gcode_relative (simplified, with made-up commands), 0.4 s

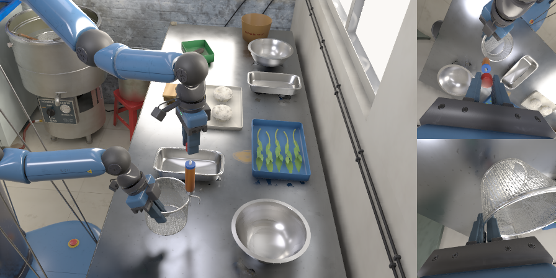R 546 -170 894, 50 -4 -87, 16 99 5, 10. L 620 -113 1118, 0 0 -100, -44 90 0, 25. Base. Camera 690 -899 1796, -2 77 -64, 100 7 4

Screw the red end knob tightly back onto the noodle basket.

T1 G91 G1 X0.0 Y0.0 Z0.0 A0.0 B0.0 C0.0 S0.0
T2 G91 G1 X0.4 Y-1.5 Z-6.7 A0.0 B0.0 C0.0 S0.1
